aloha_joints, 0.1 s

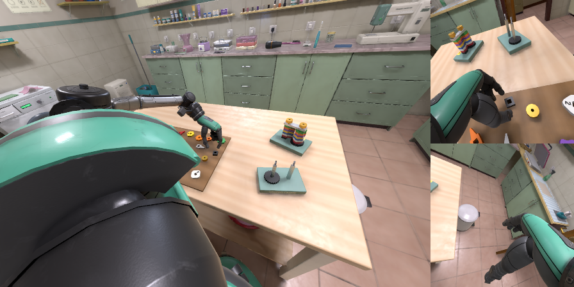R joints 106 47 -62 125 -102 106 -108, 417 -107 1144, 0 0 -100, 100 0 0, 96, tips 15 -12 123, 21 106 124, 4 106 125, -13 107 122, -28 104 102. L joints 84 102 -99 88 139 -69 -71, 322 490 852, -23 -24 -94, -71 70 -1, 20, tips 15 -22 125, 15 -71 125, 6 -44 75, -10 -40 66, -21 -39 60. Torso joints 233. Base. Head 56 38. Camera 108 71 1290, 35 65 -67, 82 -56 -11
[1.464, 1.778, -1.729, 1.530, 2.425, -1.211, -1.233, 0.21, 0.015, -0.022, 0.125, 0.015, -0.071, 0.125, 0.006, -0.044, 0.075, -0.010, -0.040, 0.066, -0.021, -0.039, 0.060, 1.853, 0.813, -1.077, 2.190, -1.787, 1.854, -1.878, 1.00, 0.015, -0.012, 0.123, 0.021, 0.106, 0.124, 0.004, 0.106, 0.125, -0.013, 0.107, 0.122, -0.028, 0.104, 0.102, 0.233, 0.000, 0.000, 0.000, 0.973, 0.666]

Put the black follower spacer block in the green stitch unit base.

[1.461, 1.774, -1.732, 1.536, 2.421, -1.202, -1.231, 0.21, 0.015, -0.023, 0.124, 0.015, -0.072, 0.125, 0.006, -0.044, 0.075, -0.010, -0.040, 0.067, -0.021, -0.039, 0.059, 1.853, 0.812, -1.077, 2.190, -1.787, 1.854, -1.878, 1.00, 0.015, -0.012, 0.123, 0.021, 0.106, 0.124, 0.004, 0.106, 0.125, -0.013, 0.107, 0.122, -0.028, 0.104, 0.102, 0.233, 0.000, 0.000, 0.000, 0.972, 0.666]
